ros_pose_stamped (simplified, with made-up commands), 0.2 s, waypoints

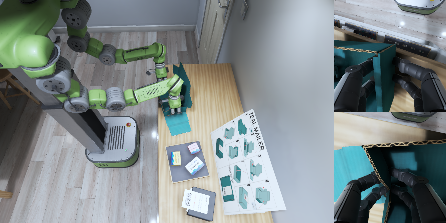R 551 -100 866, 2 -5 -100, -21 98 -6, 0, tips 17 -10 146, 18 4 145, -18 5 145, -18 -9 146. L 485 83 873, 8 -34 -94, -20 92 -34, 4, tips 18 9 143, 18 -11 144, -18 -10 144, -18 11 143. Base. Camera 495 -696 1867, 1 51 -86, 100 -3 -1
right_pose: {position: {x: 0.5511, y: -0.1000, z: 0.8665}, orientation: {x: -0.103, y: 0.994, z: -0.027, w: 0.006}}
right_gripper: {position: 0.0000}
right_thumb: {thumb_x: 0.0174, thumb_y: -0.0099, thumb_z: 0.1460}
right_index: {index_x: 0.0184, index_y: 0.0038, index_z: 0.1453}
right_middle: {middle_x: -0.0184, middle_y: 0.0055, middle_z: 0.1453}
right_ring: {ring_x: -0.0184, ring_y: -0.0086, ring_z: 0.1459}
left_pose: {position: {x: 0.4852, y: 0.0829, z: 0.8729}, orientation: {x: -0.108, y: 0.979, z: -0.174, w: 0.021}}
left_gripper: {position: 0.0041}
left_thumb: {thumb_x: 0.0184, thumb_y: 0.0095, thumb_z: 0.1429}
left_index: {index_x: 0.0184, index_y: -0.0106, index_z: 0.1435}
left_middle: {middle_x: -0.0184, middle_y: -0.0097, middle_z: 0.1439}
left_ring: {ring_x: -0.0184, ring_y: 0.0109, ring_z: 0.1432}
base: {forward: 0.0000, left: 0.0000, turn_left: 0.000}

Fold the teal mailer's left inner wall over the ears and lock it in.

right_pose: {position: {x: 0.5491, y: -0.1007, z: 0.8675}, orientation: {x: -0.106, y: 0.994, z: -0.007, w: -0.001}}
right_thumb: {thumb_x: 0.0173, thumb_y: -0.0114, thumb_z: 0.1460}
right_index: {index_x: 0.0184, index_y: 0.0054, index_z: 0.1453}
right_middle: {middle_x: -0.0184, middle_y: 0.0060, middle_z: 0.1450}
right_ring: {ring_x: -0.0184, ring_y: -0.0091, ring_z: 0.1457}
left_pose: {position: {x: 0.4836, y: 0.0807, z: 0.8706}, orientation: {x: -0.110, y: 0.987, z: -0.117, w: 0.012}}
left_gripper: {position: 0.0000}
left_thumb: {thumb_x: 0.0185, thumb_y: -0.0063, thumb_z: 0.1341}
left_index: {index_x: 0.0184, index_y: 0.0182, index_z: 0.1254}
left_middle: {middle_x: -0.0184, middle_y: 0.0180, middle_z: 0.1268}
left_ring: {ring_x: -0.0184, ring_y: -0.0162, ring_z: 0.1281}
base: {forward: 0.0000, left: 0.0001, turn_left: 0.000}
